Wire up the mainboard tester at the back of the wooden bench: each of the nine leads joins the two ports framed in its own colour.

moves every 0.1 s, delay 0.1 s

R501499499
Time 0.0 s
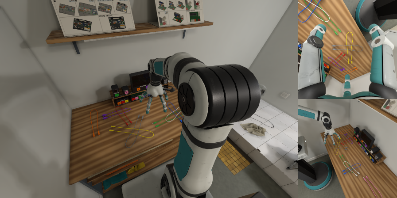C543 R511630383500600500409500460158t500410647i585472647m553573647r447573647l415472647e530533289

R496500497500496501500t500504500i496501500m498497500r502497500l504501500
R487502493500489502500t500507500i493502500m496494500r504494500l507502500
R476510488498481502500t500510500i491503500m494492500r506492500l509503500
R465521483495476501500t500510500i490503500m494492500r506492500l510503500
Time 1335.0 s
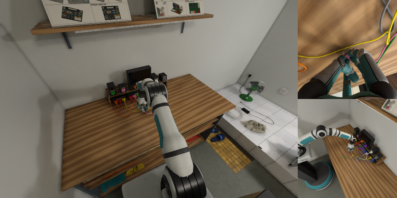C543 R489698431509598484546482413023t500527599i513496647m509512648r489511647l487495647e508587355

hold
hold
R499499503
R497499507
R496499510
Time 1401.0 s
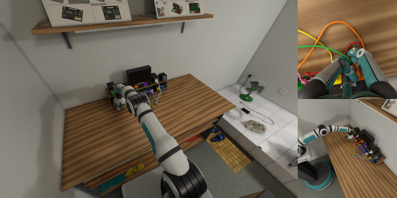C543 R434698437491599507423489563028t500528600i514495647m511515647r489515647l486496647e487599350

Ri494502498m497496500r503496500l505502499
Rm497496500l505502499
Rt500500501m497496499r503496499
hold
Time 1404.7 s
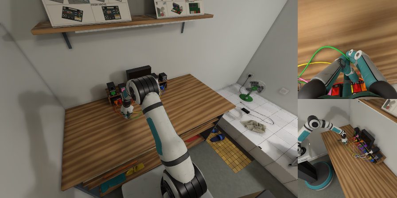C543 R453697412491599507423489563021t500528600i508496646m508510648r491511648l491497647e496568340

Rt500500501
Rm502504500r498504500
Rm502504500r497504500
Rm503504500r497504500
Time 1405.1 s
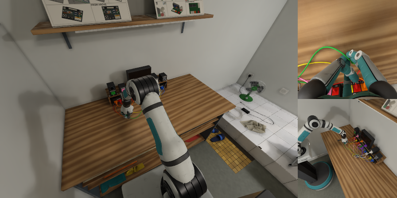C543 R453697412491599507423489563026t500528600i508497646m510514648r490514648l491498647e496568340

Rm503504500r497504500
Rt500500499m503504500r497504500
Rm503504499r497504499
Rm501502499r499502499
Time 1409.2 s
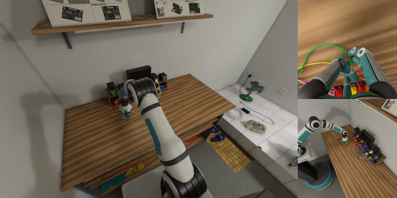C543 R451696413498600503431497572036t500528599i516495647m514520647r486520647l485495647e493571341

R492500506500510500500t500500501
R494502504500509500500
R496504502500508500500
R498505501500506500500
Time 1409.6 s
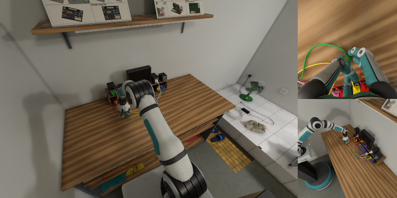C543 R447697415499600502442498582036t500528600i516495647m514520647r486520647l485495647e491575342

R500504500
R501501500t500500499
hold
hold
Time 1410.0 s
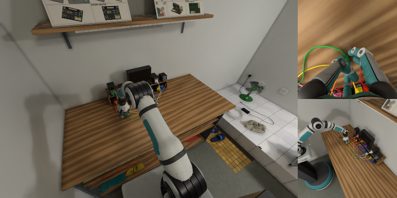C543 R447699416499600502447498585035t500528600i516495647m514520647r486520647l485495647e490577343

Rr499500500
R501499499500501500500
R501498499t500500501
R502498500500504501500
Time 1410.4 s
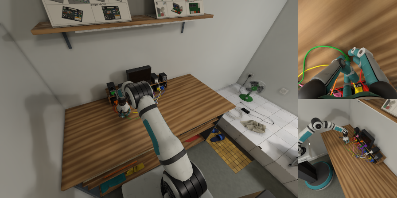C543 R447699416499600502447498585036t500528599i516495647m514520647r485520647l485495647e490576343

R504498500500510501500
R505499500500514501500
R504501500500515500500t500500499r501500500
R503504500500511500500t500499499
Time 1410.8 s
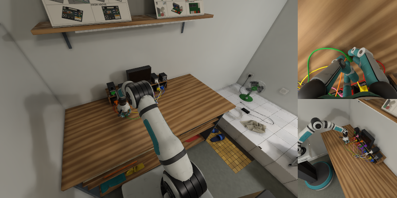C543 R448698416499600503458497591036t500528600i516495647m514520647r485520647l485495647e491576343

R502506500
R502504500
hold
Rt500501501
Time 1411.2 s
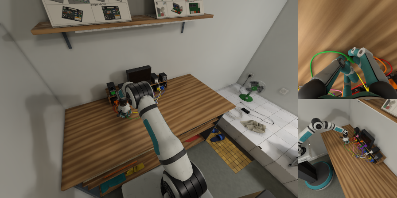C543 R448701416499600503467497594035t500527599i516495647m514520647r486520647l485495647e490577343

hold
hold
R501500499502499501500
R502501499505498502500
R502501500506498502500
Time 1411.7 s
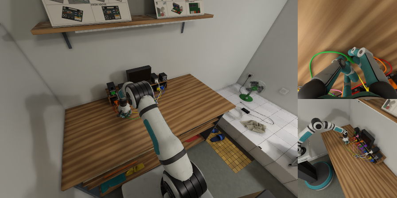C543 R448701416499600504467496594035t500528600i516495647m514520647r486520647l485495647e491577343

R501501500504498502500t500499499
R501500499502498501500
R501499500
hold
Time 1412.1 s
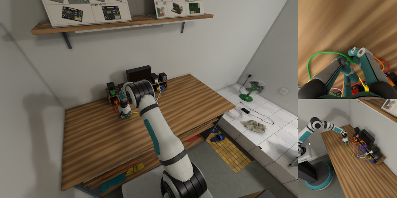C543 R448702416496599510464489593035t500528599i516495647m514520647r486519647l485495647e491574342

Rt500500501
hold
Ri495501500m497496501r503496501l505502500
Rm497496500r503496500
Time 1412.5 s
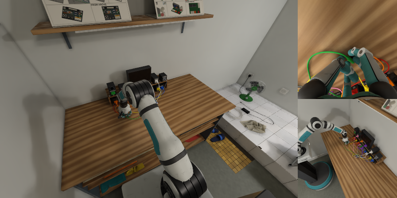C543 R448702416496599510464489593034t500528600i516495647m514520647r486519647l485495647e491574342

Rt500500499m497496500r503496500
Rt500500498i495502499m496495498r504495499l505502499
Rm496495499
Ri497501500r504496500
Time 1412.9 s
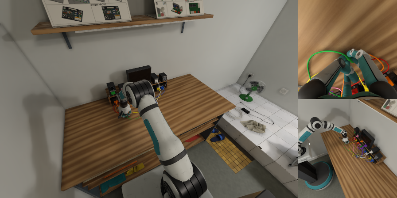C543 R448701416496599510464489593030t500528599i511496647m512516648r487517648l490497647e491574342

Rt500500501i495502499m496496499r505496499l505502499
Rm494495498r506495498
Rt500500502m492494496r508493495l506502498
Ri493503497m491494495r509493495l508503495
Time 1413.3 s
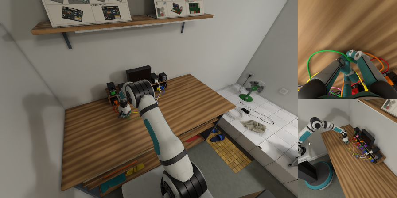C543 R448701417496599510464489593028t500528599i509497648m511514648r488516649l490497649e491574342

hold
hold
Rt500500499i499501499m498500499r504497498l503502498
Rt500500498i501501499m498501498r504497497l504502497
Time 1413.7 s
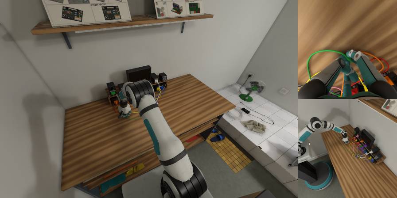C543 R448701417496599510464489593027t500528600i509497648m511513648r488515649l490497648e491574342

Ri503501500m498502499r505497497
R501499498i502501499m496501498r507496496l506503496
R501498499t500500501i498501498m493498497r509494495l507503496
R501497499i494501497m491496496r509493495l507503496
